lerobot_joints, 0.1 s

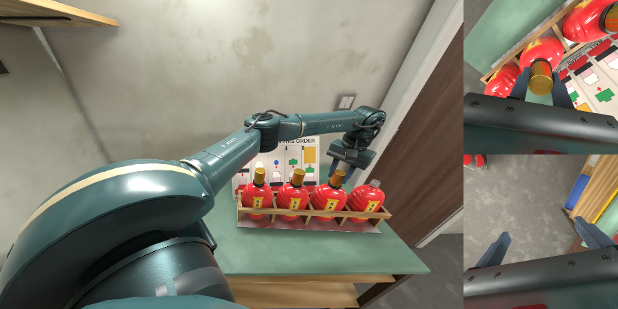R joints -22 125 34 115 -58 82 -140, 377 -299 343, 0 0 -100, 0 100 0, 110. L joints 92 23 -87 51 -91 94 -148, 617 208 234, 0 0 -100, -6 100 0, 35. Torso joints 439. Base. Head 56 32. Camera 79 74 588, 47 70 -54, 83 -56 0
{"right_j1.pos": -22.4, "right_j2.pos": 124.9, "right_j3.pos": 33.7, "right_j4.pos": 115.0, "right_j5.pos": -58.2, "right_j6.pos": 82.5, "right_j7.pos": -140.0, "right_grip.pos": 100, "left_j1.pos": 91.8, "left_j2.pos": 22.7, "left_j3.pos": -87.5, "left_j4.pos": 50.6, "left_j5.pos": -90.9, "left_j6.pos": 93.6, "left_j7.pos": -148.4, "left_grip.pos": 32, "t1.pos": 438.9, "forward.pos": 0.0, "left.pos": 0.0, "turn_left.pos": 0.0, "pan.pos": 56.0, "tilt.pos": 32.4}

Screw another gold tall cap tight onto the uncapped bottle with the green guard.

{"right_j1.pos": -22.4, "right_j2.pos": 125.0, "right_j3.pos": 33.7, "right_j4.pos": 115.0, "right_j5.pos": -58.2, "right_j6.pos": 82.5, "right_j7.pos": -140.1, "right_grip.pos": 100, "left_j1.pos": 91.7, "left_j2.pos": 22.8, "left_j3.pos": -87.5, "left_j4.pos": 50.8, "left_j5.pos": -91.0, "left_j6.pos": 93.5, "left_j7.pos": -165.4, "left_grip.pos": 28, "t1.pos": 438.8, "forward.pos": -0.1, "left.pos": 0.1, "turn_left.pos": 0.0, "pan.pos": 55.9, "tilt.pos": 32.5}
